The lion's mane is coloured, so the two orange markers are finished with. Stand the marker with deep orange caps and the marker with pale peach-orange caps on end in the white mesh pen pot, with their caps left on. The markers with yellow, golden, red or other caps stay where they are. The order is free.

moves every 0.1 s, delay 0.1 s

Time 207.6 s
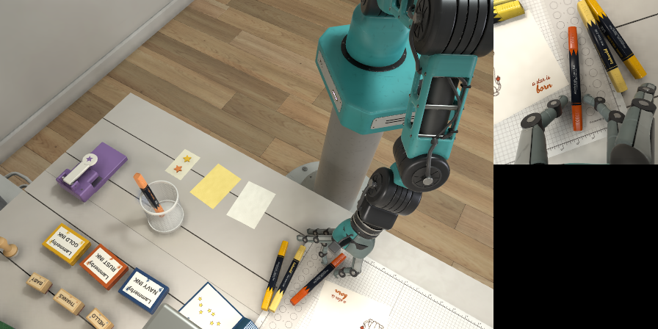C556 R542716325463588472435496576021t500482622i519585610m500517623r481585610

R500501500
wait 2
Rt500503500m500496500
Rt500505500m500495500
Rm500495500
Rt500505500m500494500
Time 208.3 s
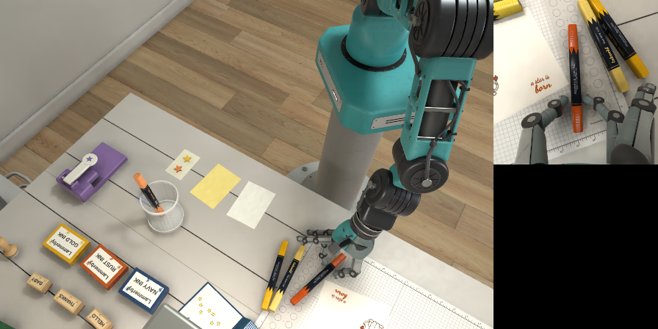C556 R543716325463588472435497576018t500483622i519585610m500515623r481585610

Rt500505500m500494500
Rt500502499m500495498
Rt500507497i500499500m500488494r500499500
Rt500512494i500497503m500480489r500497503
Rt500510496i500495504m500485493r500495504
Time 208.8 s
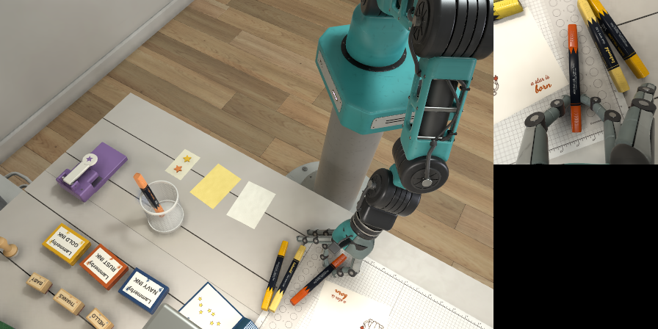C556 R543716325463588472435497576011t500486622i519584610m500512623r481584610

Rt500506498i500495504m500492497r500495504
Ri500495504r500495504
Ri500495503r500495503
Ri500497502m500491496r500497502
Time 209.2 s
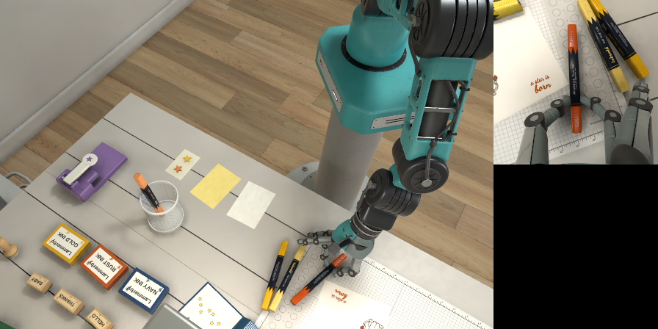C556 R543716325463588472435497576011t500486621i519578615m500512623r481578615

R500496500
R499489500i500496502r500496502
R497480501502497500500
R495471501507492501500
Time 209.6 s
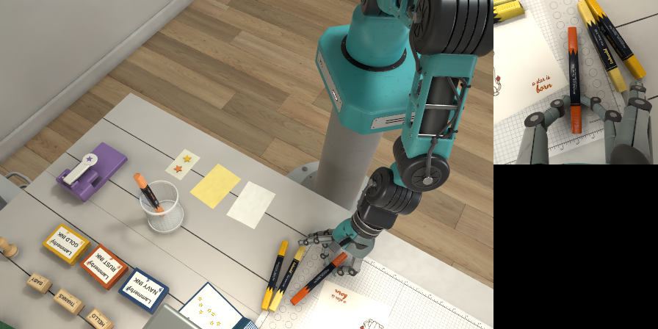C556 R542714325463588472435497576011t500486621i519575617m500511623r481575617

R491467502511488502500i500496502r500496502
R487466503512486502500
R484468505513486501500i500496502r500496502
R482470506513486501500
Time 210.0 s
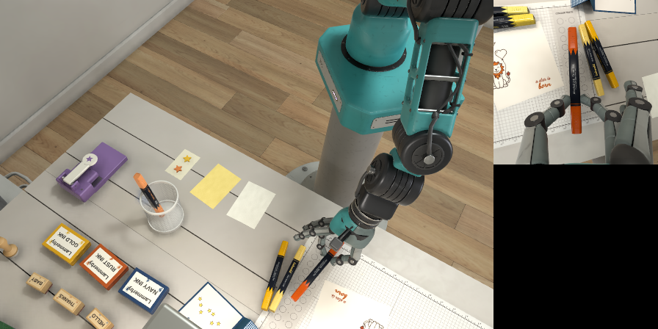C556 R539701326465591478424486563011t500486621i519570620m500511623r481570620

R480472506513486502500
R477473507512485502500
R476475508512485502500
R474476508513486502500
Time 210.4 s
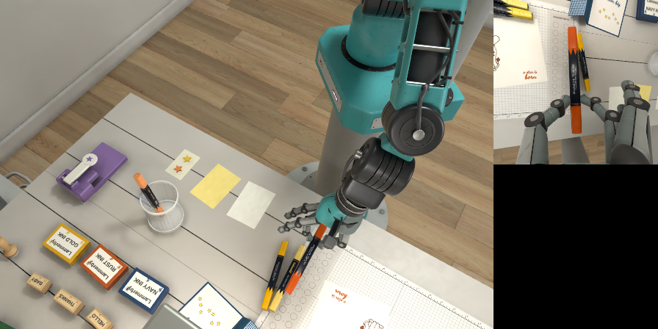C556 R530689329466593488413473541011t500486621i519567621m500511623r481567621

R474479508513486502500
R472480509513485502500
R471481509513485502500
R471482509513486502500
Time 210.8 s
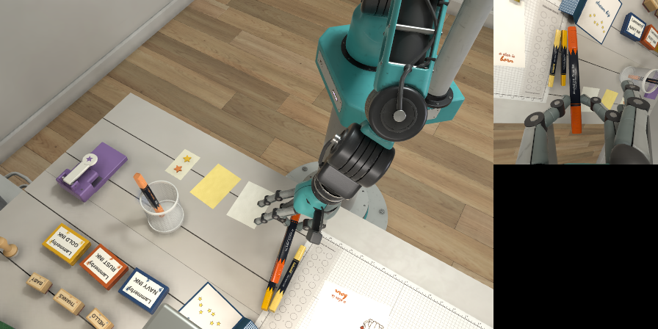C556 R519679333465594499408465516011t500486621i519567621m500511623r481567621

R470483510513486502500
R470485510513485502500
R469486510513485502500
R469487510513485502500
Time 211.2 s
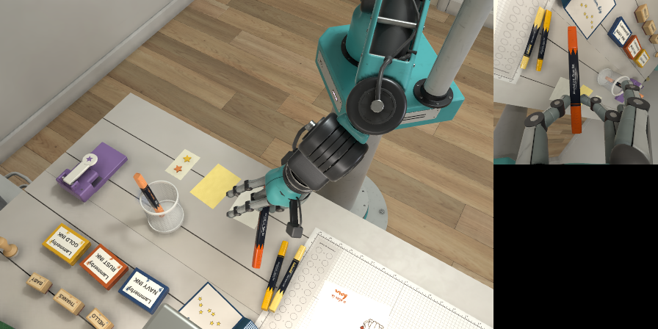C556 R506672337461592509408462488011t500486621i519567621m500511623r481567621

R469488510512485502500
R469489510513486502500
R468489511513486502500
R467491511513485502500
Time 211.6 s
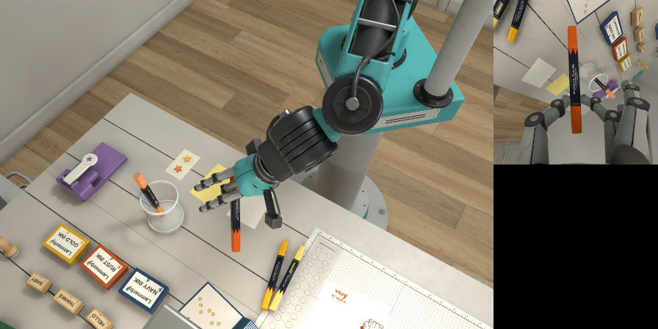C556 R492666342456588517415465462011t500486621i519567621m500511623r481567621

R467492511513485502500
R468493511513485502500
R468494511513485502500
R467495511512485502500
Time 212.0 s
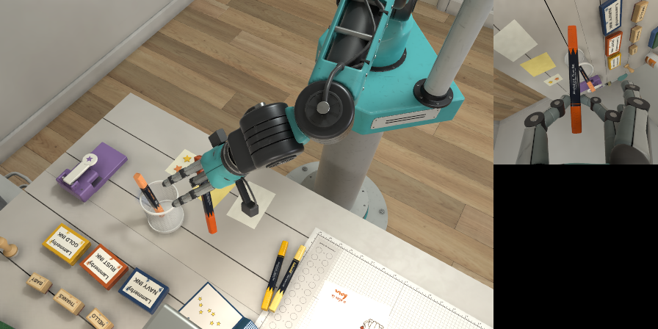C556 R478662347450583523427472438011t500486621i519567621m500511623r481567621

R467497511512485502500
R466498512513485503500
R467500511513485503500
R467502511513486502500
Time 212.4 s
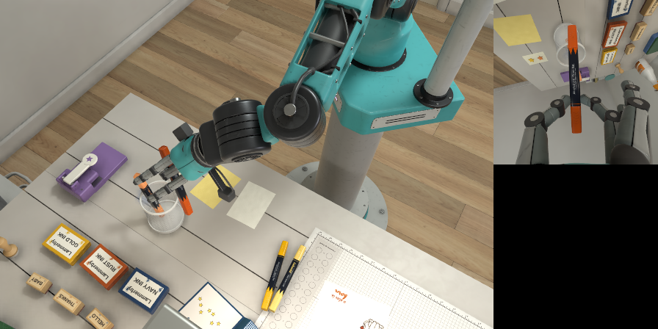C556 R463661352442577526443484419011t500486621i519567621m500511623r481567621

R469504511512487502500
R473507510510488502500
R481506507506492501500
hold
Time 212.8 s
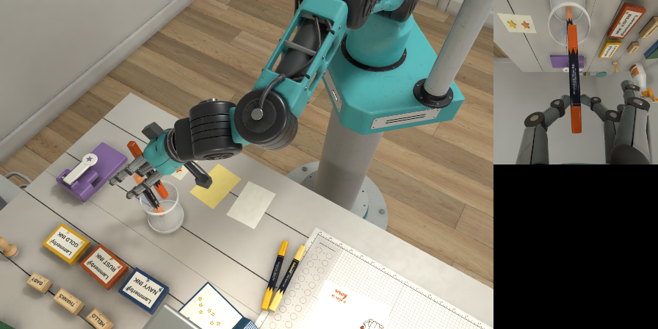C556 R449662356434571526461498408011t500486621i519567621m500511623r481567621

R499501501501499500500
R500500500
R500500500
hold
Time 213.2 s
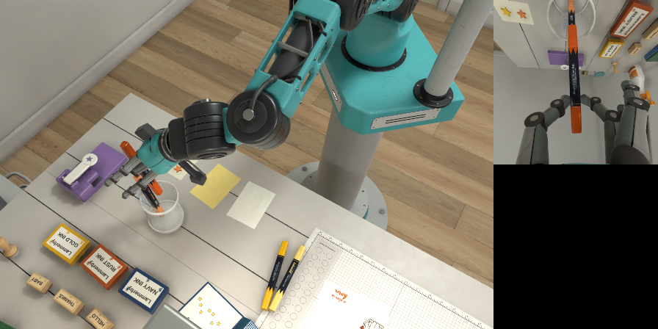C556 R447663357433570526464500407011t500486621i519567621m500511623r481567621

R500505499t500506497i500499500m500492497r500499500
R500515496500500501500
R501525495
R503531495500499502500
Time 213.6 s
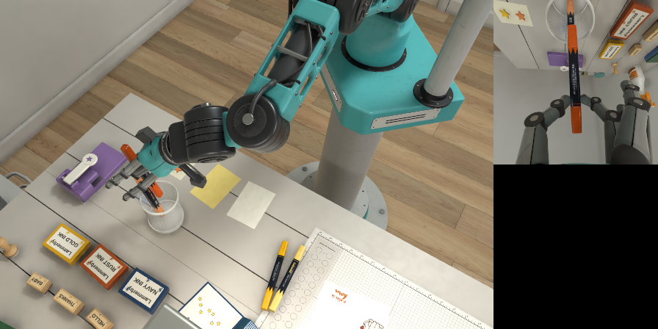C556 R447666356433570526464500407011t500486621i519566621m500512623r481566621

R504535495
R505536495
R504533497
R504527498
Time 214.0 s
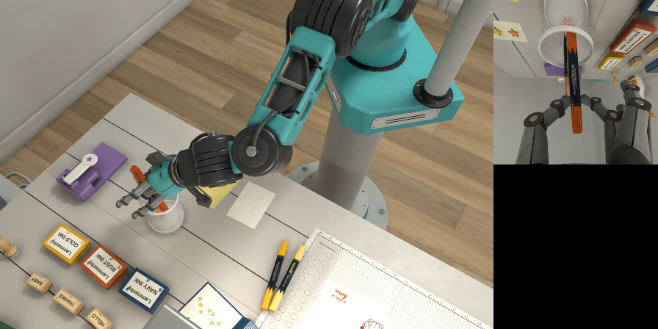C556 R449680354432568526464500407011t500486621i519566621m500512623r481566621

R503520498
R503514499
R502509500
hold
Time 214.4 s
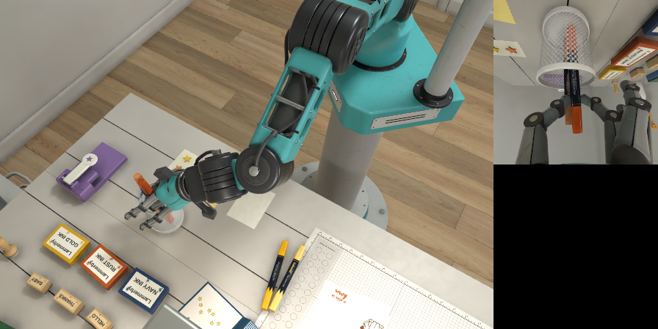C556 R450690354432568526464500407011t500486621i519566621m500512623r481566621

hold
hold
Rt500503499m500496498
Rt500499500m500499500
Rm500501500
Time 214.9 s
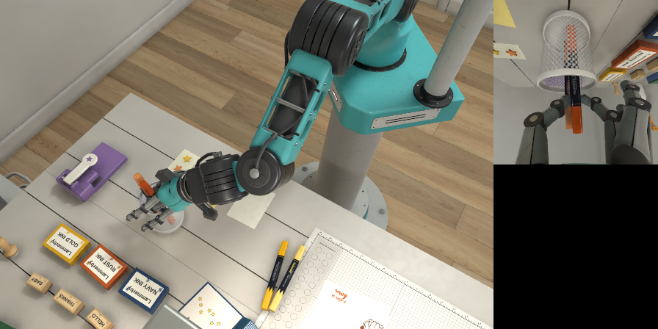C556 R450691354432568526465500406011t500486621i519566621m500512623r481566621

Rt500499500
Rt500499500m500501500
Rt500499500m500501500
Rt500497500m500502500
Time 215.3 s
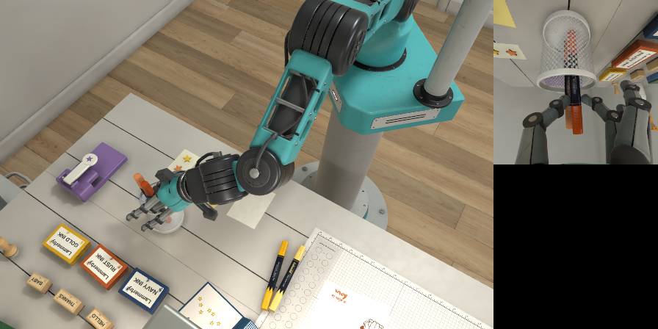C556 R450691354432568526465500406014t500485621i519566621m500514623r481566621

Rt500498500
Ri500508496m500503500r500508496
Ri500512494r500512494
R504495498t500499501i500515491r500515491
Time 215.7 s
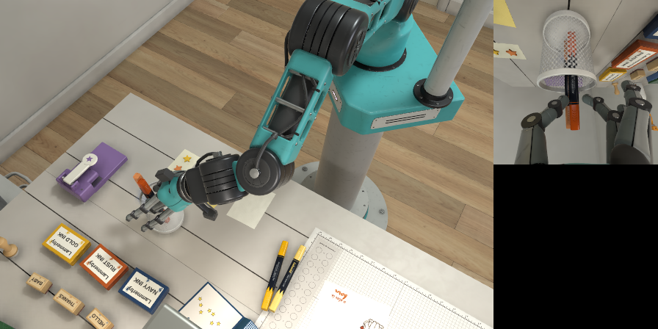C556 R450691354432568526465500406018t500483621i519569620m500516623r481569620

R512486495i500512492r500512492
R520474492499500496500i500508494r500508494
R525464491496500489500t500499500i500506495r500506495
R525457491494500485500
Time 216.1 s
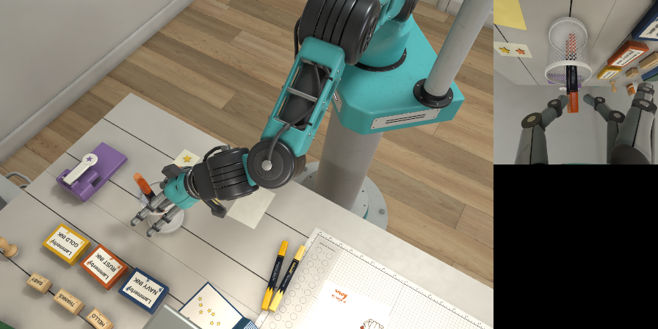C556 R457683351435572524465500406021t500482622i519583611m500517623r481583611

R522455491494500483500
R518459493495500484500i500502498r500502498
R512467495495500487500
R507478497497501491500
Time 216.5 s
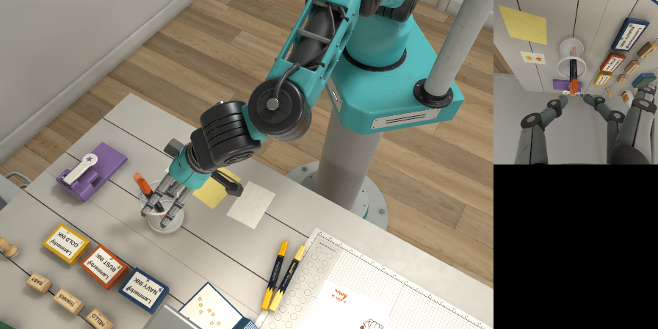C556 R466665348452586518465500406021t500481622i519585610m500517623r481585610

R503490499
R501498499500500499500
R500500500
hold
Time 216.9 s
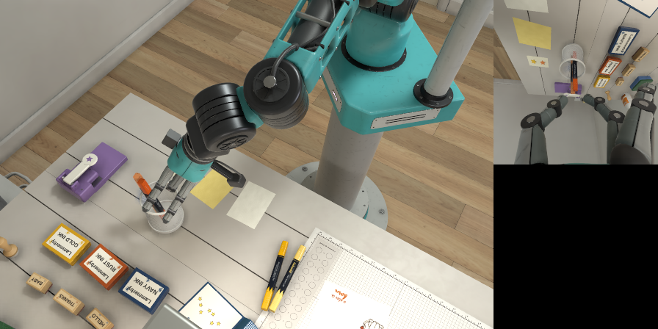C556 R467661347458589516465500406021t500481622i519585610m500517623r481584610

hold
hold
hold
hold
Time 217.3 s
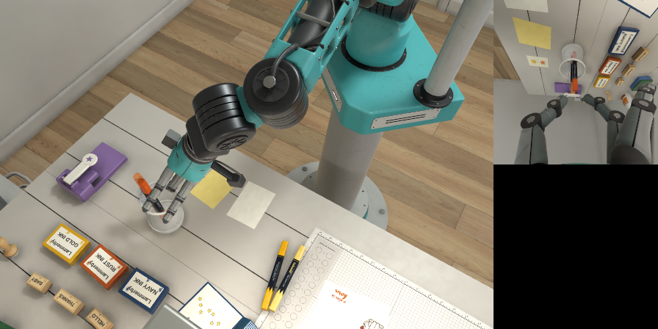C556 R467661347458589516465500406021t500481622i519585610m500517623r481584610

hold
hold
hold
hold
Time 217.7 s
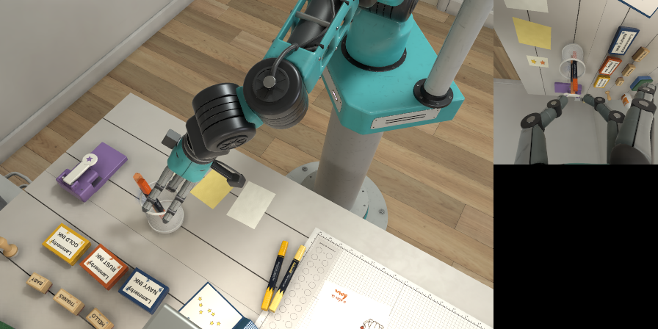C556 R467661347458589516465500406021t500481622i519585610m500517623r481584610

done
